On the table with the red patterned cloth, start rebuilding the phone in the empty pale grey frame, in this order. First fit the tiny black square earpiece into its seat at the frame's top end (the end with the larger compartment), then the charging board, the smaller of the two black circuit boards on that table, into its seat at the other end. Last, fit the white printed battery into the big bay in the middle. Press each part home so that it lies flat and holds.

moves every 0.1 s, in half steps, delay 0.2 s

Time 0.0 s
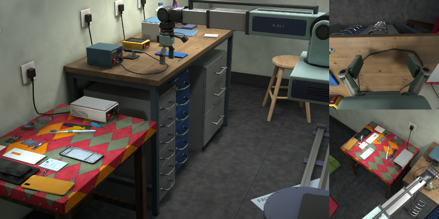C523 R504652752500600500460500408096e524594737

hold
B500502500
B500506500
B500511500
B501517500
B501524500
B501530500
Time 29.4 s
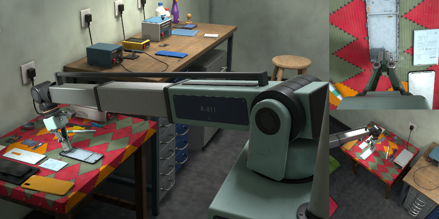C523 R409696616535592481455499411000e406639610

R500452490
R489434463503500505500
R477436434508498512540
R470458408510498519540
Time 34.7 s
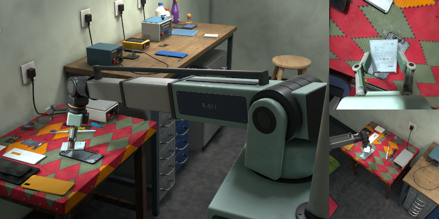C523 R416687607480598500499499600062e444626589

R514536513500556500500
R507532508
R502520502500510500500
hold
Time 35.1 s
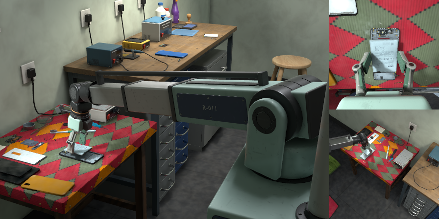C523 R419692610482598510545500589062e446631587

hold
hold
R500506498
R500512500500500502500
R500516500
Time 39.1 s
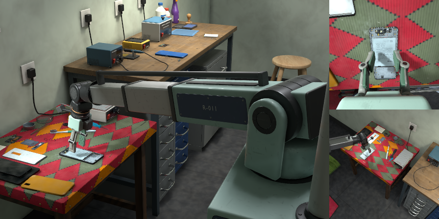C523 R420687609482598510546500589044e447626586

R529426469500500500539
R526440473
R519458479
R513472486
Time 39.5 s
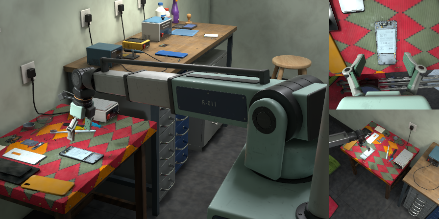C523 R425674605482598510546499589096e451614581

hold
hold
hold
hold
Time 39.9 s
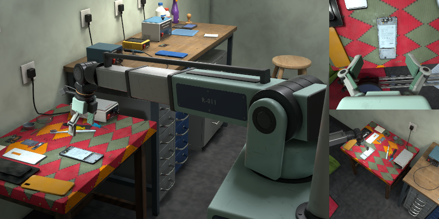C523 R426670603482598510546499589096e453611579

hold
hold
hold
hold
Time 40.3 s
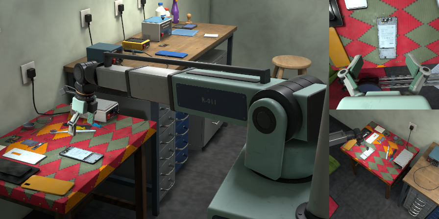C523 R426670603482598510546500589096e453611579

hold
hold
hold
hold
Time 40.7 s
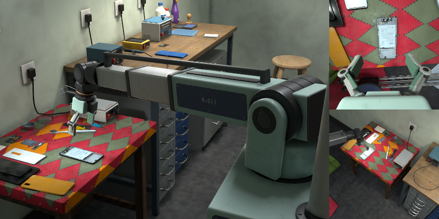C523 R426670603482598510546500589096e453611579

done
